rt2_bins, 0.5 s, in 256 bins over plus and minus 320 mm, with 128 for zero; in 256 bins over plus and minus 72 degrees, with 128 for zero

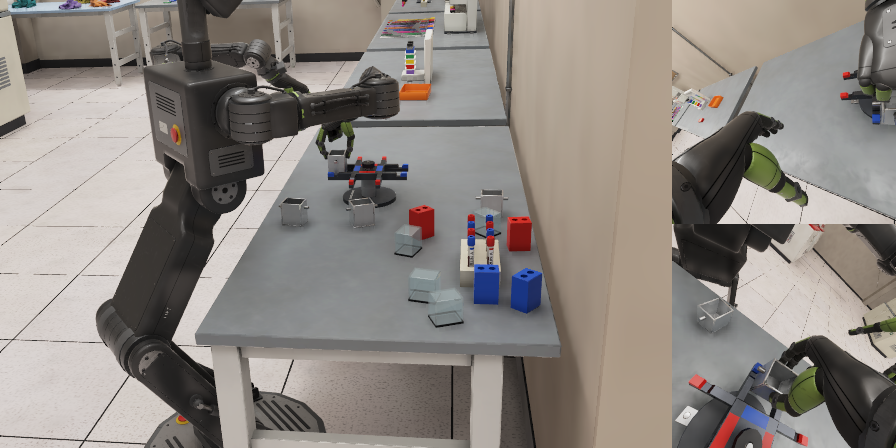R 425 71 983, -2 0 -100, -78 63 1, 40, tips 15 18 124, 23 74 125, 6 74 125, -10 43 56, -22 42 51. L 422 274 1048, 0 0 -100, -100 0 0, 96, tips 15 12 123, 21 -106 124, 4 -106 125, -13 -107 122, -28 -104 102. Base. Camera -639 -1641 1606, 48 79 -38, 84 -54 -5

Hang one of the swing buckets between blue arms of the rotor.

0 128 128 114 128 128 128 187 128 128 128 128 128 128 128 128 128 128 128 128 128 128 128 128 128 128 128 128 128 0 128 128 128 128 128 128 128 128 128 128 128 128 128 128 128 128 128 128
